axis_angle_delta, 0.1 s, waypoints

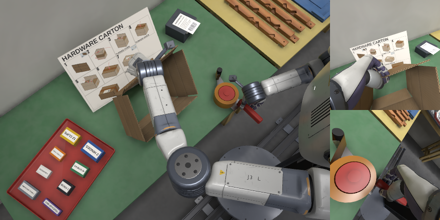R 220 -204 834, 13 23 -97, -47 -84 -26, 18, tips 15 30 124, 21 63 125, 4 63 125, -13 60 121, -28 60 110. L 619 -120 1106, -21 -26 -94, -88 47 7, 0, tips 15 -39 123, 21 -52 124, 5 -57 125, -12 -58 122, -26 -55 109. Base. Camera 418 381 2030, 10 -36 -93, -96 -27 0

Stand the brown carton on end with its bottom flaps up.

right position: 0.1 0.9 -0.1; rotation: 0.00 0.83 0.56 0.1; gripper: 0.4; thumb: -0.3 2.0 -0.7; index: -0.1 -1.2 -0.4; middle: 0.1 -0.6 -0.2; ring: 0.0 -0.2 0.0
left position: 1.0 -0.2 -4.3; rotation: 0.33 0.91 0.26 6.1; gripper: 0.0; thumb: 0.6 -3.8 -2.1; index: -0.1 1.8 -0.9; middle: 0.0 1.2 -0.5; ring: 0.1 0.8 -0.3; little: -0.1 0.4 -0.1
base: 0.0 0.0 0.1
